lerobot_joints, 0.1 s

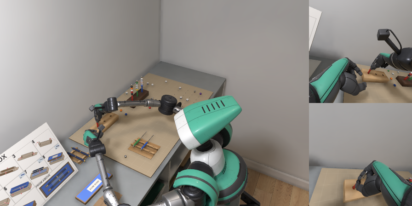R joints 114 17 -78 66 45 -90 86, 747 -102 106, 26 8 -96, 76 -63 15, 2, tips 15 34 124, 16 59 125, 7 44 65, -10 41 58, -21 41 52. L joints 100 45 -72 94 86 -34 67, 667 15 127, 4 -87 -50, -100 0 -9, 11, tips 15 -28 125, 15 -66 125, 6 -43 74, -10 -41 66, -22 -39 60. Torso joints 123. Base. Camera 10 905 1092, 29 -76 -58, -93 -36 1
{"right_j1.pos": 114.4, "right_j2.pos": 17.5, "right_j3.pos": -78.1, "right_j4.pos": 65.5, "right_j5.pos": 45.5, "right_j6.pos": -89.5, "right_j7.pos": 85.7, "right_grip.pos": 2, "right_thumb_x.pos": 15.1, "right_thumb_y.pos": 34.2, "right_thumb_z.pos": 124.3, "right_index_x.pos": 15.7, "right_index_y.pos": 59.1, "right_index_z.pos": 125.4, "right_middle_x.pos": 6.5, "right_middle_y.pos": 44.1, "right_middle_z.pos": 65.2, "right_ring_x.pos": -10.3, "right_ring_y.pos": 41.3, "right_ring_z.pos": 57.9, "right_little_x.pos": -21.5, "right_little_y.pos": 40.9, "right_little_z.pos": 52.3, "left_j1.pos": 100.4, "left_j2.pos": 45.0, "left_j3.pos": -71.6, "left_j4.pos": 94.1, "left_j5.pos": 85.6, "left_j6.pos": -34.0, "left_j7.pos": 67.5, "left_grip.pos": 12, "left_thumb_x.pos": 14.9, "left_thumb_y.pos": -28.2, "left_thumb_z.pos": 124.6, "left_index_x.pos": 15.2, "left_index_y.pos": -65.5, "left_index_z.pos": 125.2, "left_middle_x.pos": 6.0, "left_middle_y.pos": -43.1, "left_middle_z.pos": 74.2, "left_ring_x.pos": -10.0, "left_ring_y.pos": -40.5, "left_ring_z.pos": 66.0, "left_little_x.pos": -21.5, "left_little_y.pos": -39.1, "left_little_z.pos": 59.7, "t1.pos": 122.5, "forward.pos": 0.0, "left.pos": 0.0, "turn_left.pos": 0.0}

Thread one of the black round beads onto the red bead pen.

{"right_j1.pos": 114.3, "right_j2.pos": 17.7, "right_j3.pos": -78.0, "right_j4.pos": 65.8, "right_j5.pos": 45.4, "right_j6.pos": -89.6, "right_j7.pos": 85.8, "right_grip.pos": 0, "right_thumb_x.pos": 16.5, "right_thumb_y.pos": 41.2, "right_thumb_z.pos": 122.3, "right_index_x.pos": 16.7, "right_index_y.pos": 52.2, "right_index_z.pos": 123.4, "right_middle_x.pos": 6.4, "right_middle_y.pos": 44.0, "right_middle_z.pos": 65.0, "right_ring_x.pos": -10.4, "right_ring_y.pos": 41.9, "right_ring_z.pos": 57.3, "right_little_x.pos": -21.0, "right_little_y.pos": 40.8, "right_little_z.pos": 52.2, "left_j1.pos": 100.4, "left_j2.pos": 45.0, "left_j3.pos": -71.6, "left_j4.pos": 94.1, "left_j5.pos": 85.6, "left_j6.pos": -34.0, "left_j7.pos": 67.5, "left_grip.pos": 12, "left_thumb_x.pos": 15.0, "left_thumb_y.pos": -28.1, "left_thumb_z.pos": 124.6, "left_index_x.pos": 14.9, "left_index_y.pos": -65.8, "left_index_z.pos": 125.1, "left_middle_x.pos": 5.7, "left_middle_y.pos": -43.5, "left_middle_z.pos": 73.6, "left_ring_x.pos": -10.0, "left_ring_y.pos": -40.5, "left_ring_z.pos": 66.0, "left_little_x.pos": -20.9, "left_little_y.pos": -39.5, "left_little_z.pos": 59.0, "t1.pos": 122.6, "forward.pos": -0.2, "left.pos": 0.1, "turn_left.pos": 0.0}
